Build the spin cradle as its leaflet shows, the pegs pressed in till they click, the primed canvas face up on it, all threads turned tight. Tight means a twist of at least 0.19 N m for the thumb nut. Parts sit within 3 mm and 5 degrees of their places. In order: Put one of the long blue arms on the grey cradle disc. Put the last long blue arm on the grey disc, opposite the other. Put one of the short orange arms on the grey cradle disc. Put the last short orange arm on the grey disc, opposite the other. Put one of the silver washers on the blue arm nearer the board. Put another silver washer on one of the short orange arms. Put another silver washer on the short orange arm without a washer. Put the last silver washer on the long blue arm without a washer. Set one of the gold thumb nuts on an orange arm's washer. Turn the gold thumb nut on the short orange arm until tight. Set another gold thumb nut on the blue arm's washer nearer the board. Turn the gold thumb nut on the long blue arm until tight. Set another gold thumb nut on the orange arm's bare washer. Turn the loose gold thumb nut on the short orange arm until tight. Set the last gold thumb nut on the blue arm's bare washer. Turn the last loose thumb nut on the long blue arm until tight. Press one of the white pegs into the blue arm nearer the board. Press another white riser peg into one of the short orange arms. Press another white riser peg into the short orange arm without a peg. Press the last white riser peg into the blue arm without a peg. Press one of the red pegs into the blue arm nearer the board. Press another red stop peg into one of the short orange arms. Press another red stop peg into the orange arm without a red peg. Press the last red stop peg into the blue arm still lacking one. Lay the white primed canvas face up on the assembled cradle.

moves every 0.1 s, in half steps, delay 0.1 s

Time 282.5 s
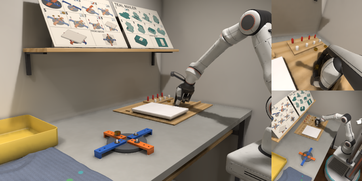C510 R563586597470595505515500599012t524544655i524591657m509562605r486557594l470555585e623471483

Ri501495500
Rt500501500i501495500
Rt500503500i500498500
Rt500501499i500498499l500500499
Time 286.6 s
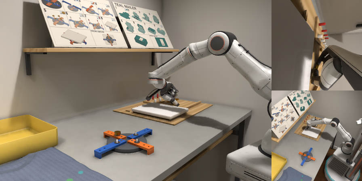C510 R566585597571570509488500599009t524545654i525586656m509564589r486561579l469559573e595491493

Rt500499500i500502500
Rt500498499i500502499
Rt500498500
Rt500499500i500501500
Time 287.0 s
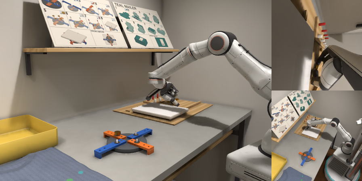C510 R566585597571570509488500599012t524543654i525588656m509564589r487560580l469559573e595491493

Ri500502500m500499505r500499502l501498503
Rt500495500i499507500m500499508r499499505l500499505
R502496499t500496500m500500508r499499505l501496506
Rm500500508r500498509l501498507
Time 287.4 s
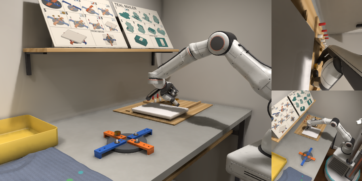C510 R566585597571570509488500599017t524540654i525593656m509563596r486559584l469558576e595491493

Rm500499507r500499507l501499506
Rm500498506r500500506
Rm500499503r500500503l500500503
R502494499501496506500r500500502
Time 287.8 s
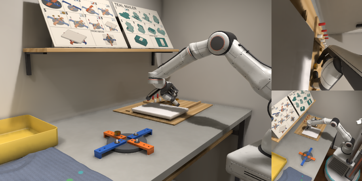C510 R566584597571570509488500599020t524538654i524595656m509562605r486557592l470556583e595491493

R504490498498492514500
R506482499496488524500
R508480498492482535500
R509482500489480543500
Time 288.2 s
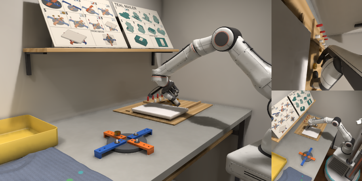C510 R566583597561578512480500598019t524538654i524595656m509562605r486557593l469555585e603482489

R512488503488480544500
R512492503487480542500
R512494503488482539500
R511494504488484535500
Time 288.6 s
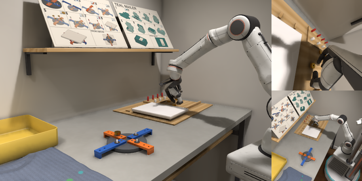C510 R567582598533594512465501594019t524538654i524595656m509562605r486557593l469555585e616474484

R509496505488486530500
R509496505490488525500
R509496505491490522500
R508498503490490520500
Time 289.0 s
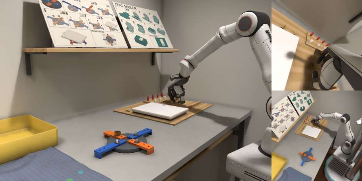C510 R567581598513599507455500589019t524538654i524595656m509562605r486557593l469555585e622472485

R506498504490490520500
R504498505491492518500
hold
hold
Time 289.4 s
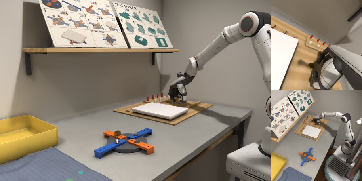C510 R568581599501600501449500586019t524538654i524595656m509562605r486557593l469555585e625472487

hold
hold
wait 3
R499500498500496500500t500501500i500499500
R496502497500492500500t500506499i500495499m500500498r500500498l501500498
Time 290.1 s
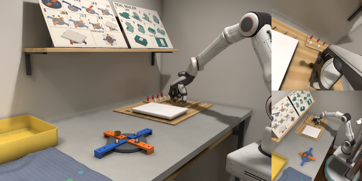C510 R568581599500600500449500586019t524538654i524595656m509562605r486557593l469555585e625473487

R494504496500488500500t500502500i500498500m500500501r499500500l501500500
R491504495500486500500t501506498i501494498m500500498r500500498l501500498
R491504495500486500500t500498501i500501501m500500501r500500501l500500501
R493504495500488500500
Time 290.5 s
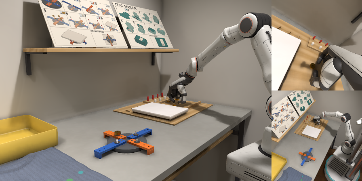C510 R566582599500600500442500582013t524542654i525592655m509562604r486557593l470556584e625473488

R494504496499488503500i499503501r500500502
R494506496499488503500
R494506496500488500500
R495506498500492500500
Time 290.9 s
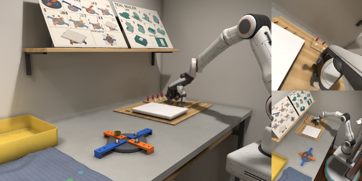C510 R564584598500600500434500575017t524540655i524594656m509561605r486557594l470555585e624475490

R496508497501494502500
R498510496499494503500
R498510496498494501500
R499508498
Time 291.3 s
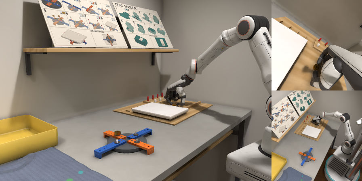C510 R563586597500600500430500571017t524540655i524593656m509561605r486557594l470555585e624476492

R502498499500500500500i500501501
hold
hold
hold
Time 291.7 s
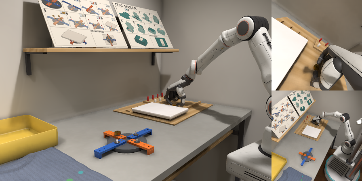C510 R563586598500600500429500571017t524540655i524594656m509561605r486557594l470555585e624476492

hold
Ri499501501
Rt500502500i500499501
Rt500505500i500496501
R501500497i500495500
R501500497t500503500i501495500
Rt500502500i501495500
Rt500498500i500499500
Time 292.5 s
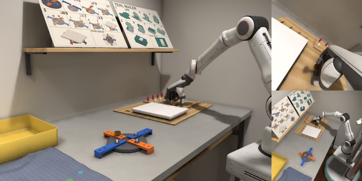C510 R563586597500600500429500571010t524544655i525589657m509561605r486557594l470555585e624476492

Rt500500499i500498499r500500499l500500499
Rt501504497i501495497m500500496r500500496l501500496
R502500499t501508496i501492496m500500495
Rt501507497i501493497m500500495r500500496l501501496
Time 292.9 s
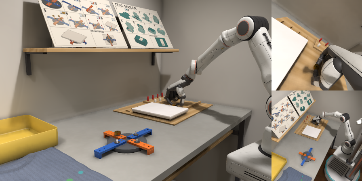C510 R563586597500600500429500571009t524544654i525587656m509561604r486557592l470556583e624476492

R502500499t501506499i501495499m500500495r500500496l501501496
Rt500503500i500498500m500500496r500500496
Ri500497500m500500496r500501496l500501497
R499502498t500504499i500496499m500500496r500501496l500501497
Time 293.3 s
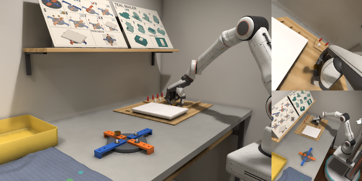C510 R563586598500600500429500571008t525545654i525586656m509562597r486557587l470557578e624476492

Rt501505498i501495498m500500496r499501496l500501497
Rt501506498i501495498m500501496r499501496l500501497
Rt501507498i501494498
Rt501508498i501493498m500502498r500502498l500501498
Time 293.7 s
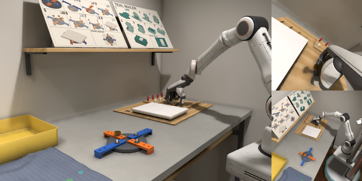C510 R563587598500600500429500571008t525545654i525586655m509562591r486558581l469558574e624476492

hold
R501500497t501509497m500501499r500502499
R501490497i501492497
R500474496
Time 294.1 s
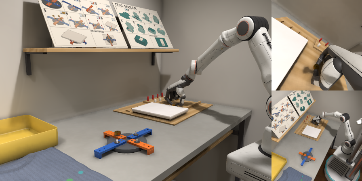C510 R563586598500600500429500571009t525545654i525586656m509564590r486560580l469559572e624476492

R495450485t500506498i501494498r499501499
R487432468t500503499i500497499
R473434440t501504499i501496499
R460448408t501505498i501494497
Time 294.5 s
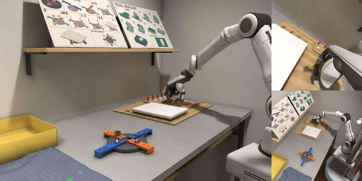C510 R561577594500600500429500571009t524545654i525586657m509564589r485561579l469559572e625472487

R453462392499498498500t501506498i501493497
R451468388t500507498
R451472388t501508497i502492496
R451474388498498501500
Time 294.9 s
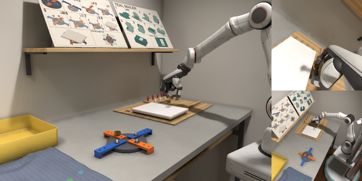C510 R550567570500600501429499570009t524545654i525586656m509564589r485561579l469559572e629464466

R451476388498496501500t501509497i501491496
R450478386
R449482385497498499500
R449488385
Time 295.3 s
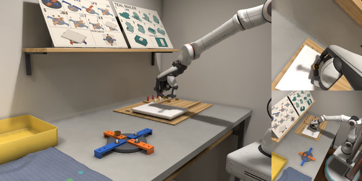C510 R539562545500600501428499569008t525546654i525586656m509564589r485561579l469559572e634462454

R449494385497498499500
R449498385
R452502386498496501500
R450506386
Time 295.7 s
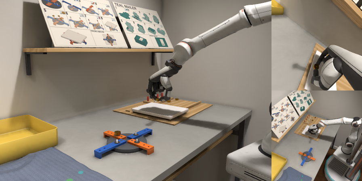C510 R528561523500600501428500569008t525546654i525586656m509564589r485561579l469559572e637461450

R449512385
R450516386497498499500
R451520388
R451522388
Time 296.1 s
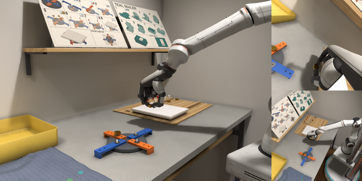C510 R515564495501600502426499568008t525546654i525586656m509564589r485561579l469559572e634462449

R451522388496496502500
R452522390
R460528406
R471538430
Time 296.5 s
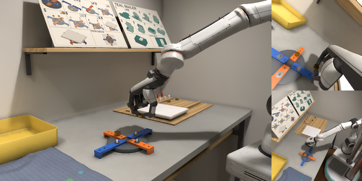C510 R504569470500600501425499567008t525546654i525586656m509564589r485561579l469559572e625463447

R484540461
R495536485
R501522497
Rt501508497i501492497
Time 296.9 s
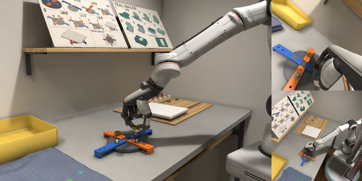C510 R501577463500600501425500567008t525546654i525586656m509564589r485561579l469559572e620464446

Rt501507498
Rt501504499i501495498m500500499
Ri501496498m501500500
Rm500500501r500500501
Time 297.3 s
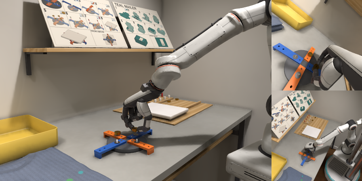C510 R501578463500600500425500566009t525545655i525586657m509564589r485561579l469559572e620464446

Rl501500501
hold
R501498502
hold
R503500501
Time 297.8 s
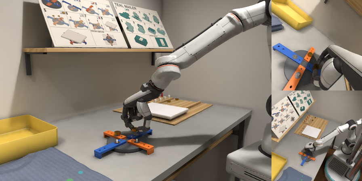C510 R501578463500600500425500566009t525545655i525586657m509564590r486561580l469559573e620464446

hold
R503498501
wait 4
R504500503
hold
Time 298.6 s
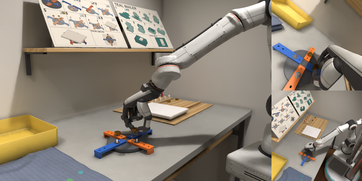C510 R501578463500600500425500566009t525545655i525586657m509564590r486561580l469559573e620464446

R504502503
R503504501
R503504501
R503506501i501495498
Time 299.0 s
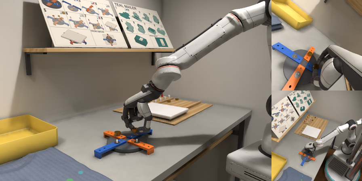C510 R501579463500600500425500566009t525545654i525586656m509564590r486561580l469559573e620464446

R503498501t500506498i501494498
Rr500500499
Rm500500499l500500499
hold
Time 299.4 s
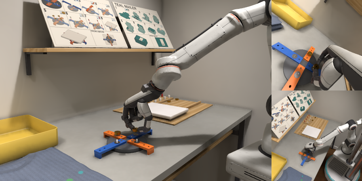C510 R501579463500600500425500566009t525545654i525586657m509564590r486561580l469559573e620464446

Rr500501499
hold
Rt500504499i500495498
R502500499
Rm500500501l501500501
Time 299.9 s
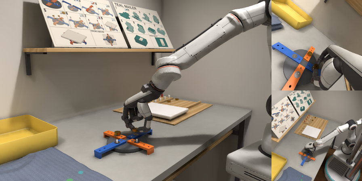C510 R501579463500600500425500566009t524545655i525586657m509564589r486561579l469559572e620464446

R500500500r500500501
R500500500
R502500499
hold
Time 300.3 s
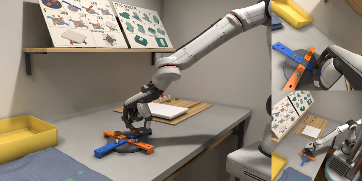C510 R501579463500600500425500566009t524545655i525586657m509564590r486561580l469559573e619464446

R503500501
R503500501
R503502501
hold
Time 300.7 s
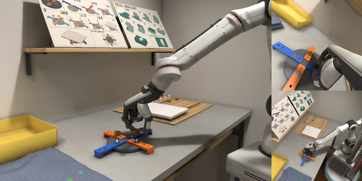C510 R501580463500600500425500566009t524545655i525586657m509564590r486561580l469559573e619464446

R501500502
R501500502
hold
R502500499t501505498
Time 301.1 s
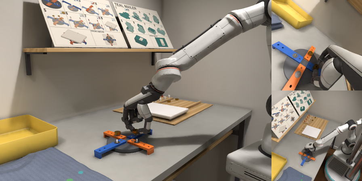C510 R501580463500600500425500566009t524545655i525586657m509564590r486561580l469559573e619464446

hold
Ri501496498
Rt502506498i501495498
Rt502507497r499500499
R500498500t501509497i501493497m500500499
R500500500t501509496i501492496l500500499
R500502500t502510496
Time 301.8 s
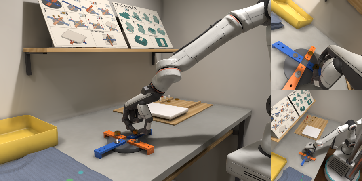C510 R501581463500600500425500566009t524545655i525585656m509564590r485561580l469559573e619464446

R500504500
R503498501
R500498500t502509497
hold
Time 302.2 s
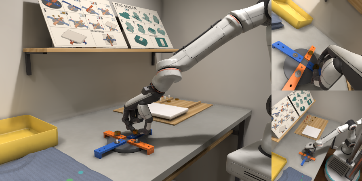C510 R501581463500600500425500566008t524545655i525585656m509564589r485561580l468559572e619464446

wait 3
Rt501506498i501495498
Rt500501499i500499499m500500502r500499502l500500501
Rt500496500i500505500m500500503r500499503l500499502
Rt498496500i502504500m500499504r500499504l501499503
Rt494498500i507502500m500499504l501499503
Rt488502500i511498500r500500503
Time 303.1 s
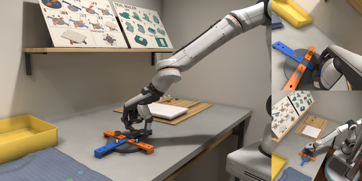C510 R501581463500600500425500566014t523542655i526589656m509564592r485560583l468558574e619464446

Rt487506500i512495500m500500502l501500502
Rt492506500i508494500m500500502r500500502
Rt498507499i501494499
Rt503507499i496493498m500500502r500499501l500500501
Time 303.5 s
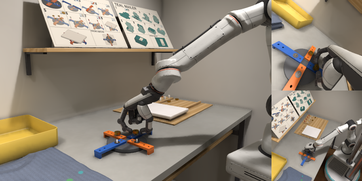C510 R501581463500600500425500566007t509546655i540584656m509563596r485560586l469558577e619464446

Rt505508499i495493498r500499501
Rt505504499
Rt506503499i497495498r500500501l501500501
Rt507503499i496496498m500500501
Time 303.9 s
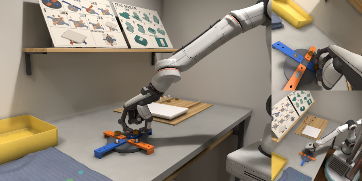C510 R501581463500600500425500566001t511550655i538581656m509563597r486559587l469558578e618464446

Rt508503498i495496497
Rt508503498i494496497
Rt509503498i494496497
Rt509504498i494496497
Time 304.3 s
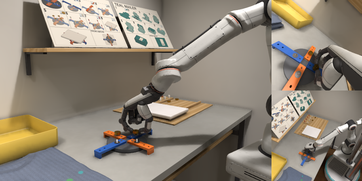C510 R501581463500600500425500566005t516547655i532584656m509563598r486559588l469558579e619464446

Rt508504498i495495498r500500501
Rt506505498
Rt503498500i499501500
Rt502496500i500504500
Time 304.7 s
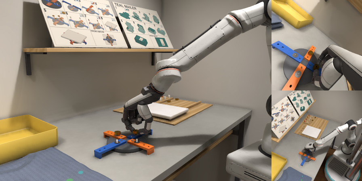C510 R501581463500600500425500566008t523545655i525585656m509563598r486559588l469558579e619464446

Rt501496499i501505499
Rt496498500i504502500
Rt490501500i510499500
Rt486504500i512495500
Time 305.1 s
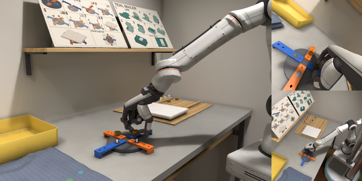C510 R501581463500600500425500566014t521541655i529589656m509563598r486559588l469558579e619464446

Rt489506500i510494500
Rt496506499i504494499
Rt502507499i498494499
Rt505508499i495493498
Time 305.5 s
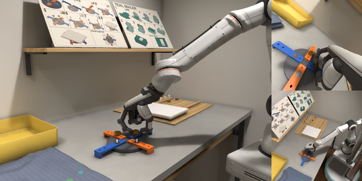C510 R501581463500600500425500566004t509548654i540582656m509563598r486559588l469558579e619464446

Rt505505500
Rt505504499
Rt506503499i496495498
Rt507502498i495496497
